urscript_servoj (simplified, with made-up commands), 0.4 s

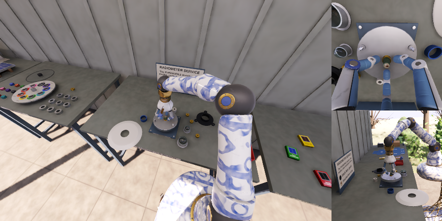R joints -8 41 44 87 -30 66 -2, 467 310 88, -1 -1 -100, 49 87 -1, 36, tips 0 -26 146, 23 13 146, -23 13 147. Torso joints 500. Base. Head 17 48. Camera 16 174 673, 64 19 -74, 29 -96 0
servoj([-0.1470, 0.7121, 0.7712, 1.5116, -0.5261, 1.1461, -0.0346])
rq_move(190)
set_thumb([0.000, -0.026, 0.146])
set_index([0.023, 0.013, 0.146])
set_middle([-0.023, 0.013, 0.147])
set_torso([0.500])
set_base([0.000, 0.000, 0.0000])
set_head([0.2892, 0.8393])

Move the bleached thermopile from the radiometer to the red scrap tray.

rq_move(215)
set_thumb([0.000, -0.020, 0.146])
set_index([0.016, 0.010, 0.146])
set_middle([-0.015, 0.008, 0.146])
set_base([0.000, 0.000, 0.0001])
set_head([0.2872, 0.8391])
